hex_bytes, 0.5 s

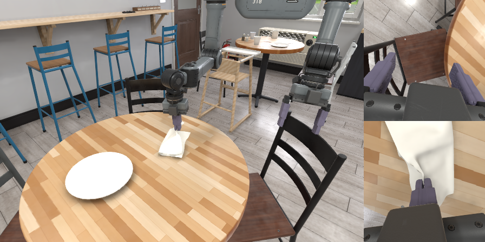R -18 490 758, 8 100 -2, -97 8 23, 2. L 358 360 560, -17 95 -26, -97 -11 23, 94. Base. Camera 1330, 0 52 85, 100 0 0

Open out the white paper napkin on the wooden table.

803A7A69999F807803FFF800800800800800800000800800800
